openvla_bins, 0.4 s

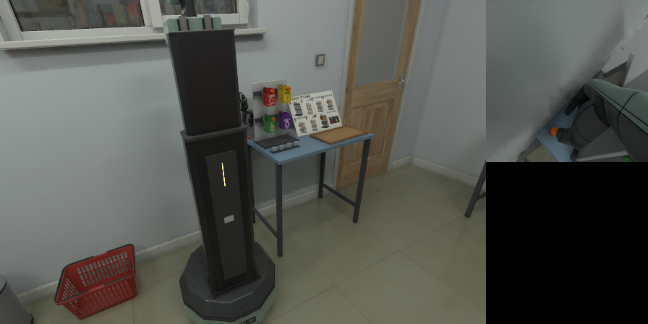R 41 -268 1781, -2 87 50, 73 -33 60, 19, tips 19 29 148, 20 83 150, 8 52 89, -14 49 79. Base. Camera 622, -8 -90 -43

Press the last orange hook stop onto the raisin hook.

129 133 130 128 128 128 42 128 128 128 128 128 128 128 128 128 128 128 128 128 128 128
